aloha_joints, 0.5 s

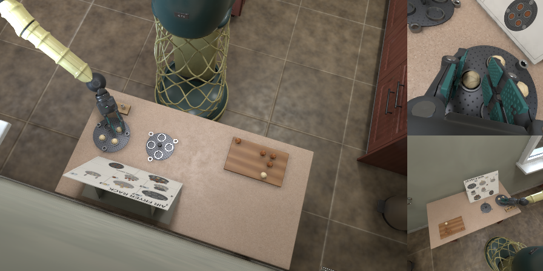R joints 92 65 44 126 -11 26 92, 620 -231 45, 62 46 -63, 59 -81 0, 35. Torso joints 815. Camera 1051 211 1442, -32 -3 -95, -18 98 3
[1.599, 1.137, 0.769, 2.190, -0.188, 0.462, 1.608, 0.31, 0.815]

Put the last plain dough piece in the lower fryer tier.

[1.668, 1.139, 0.737, 2.220, -0.125, 0.467, 1.575, 0.31, 0.815]
